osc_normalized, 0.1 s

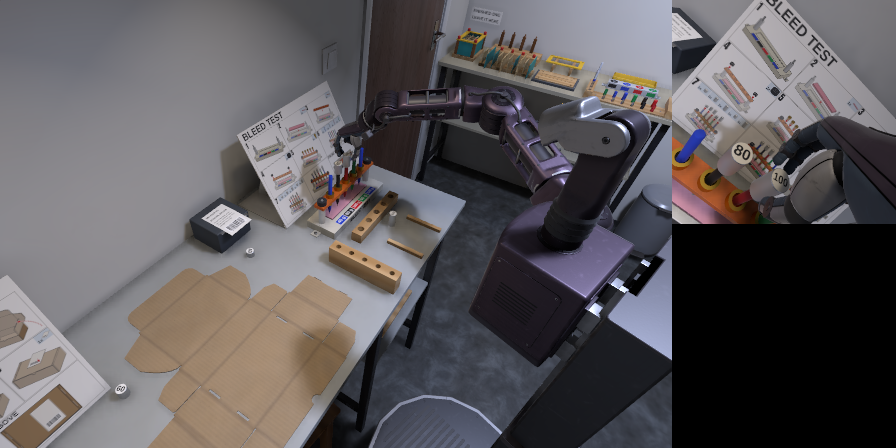R 656 -99 192, 2 0 -100, 96 27 2, 31, tips 12 18 105, 20 61 105, 5 61 105, -8 34 55, -18 33 49. Base. Camera -57 574 843, 54 -49 -69, -65 -76 3

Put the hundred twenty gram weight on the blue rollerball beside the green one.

[-0.003, -0.001, 0.039, 0.000, 0.000, 0.000, 0.24, 0.000, 0.000, 0.000, 0.000, 0.000, 0.000, 0.000, 0.000, 0.000, 0.000, 0.000, 0.000, 0.000, 0.000, 0.000, 0.000, 0.000, 0.000]
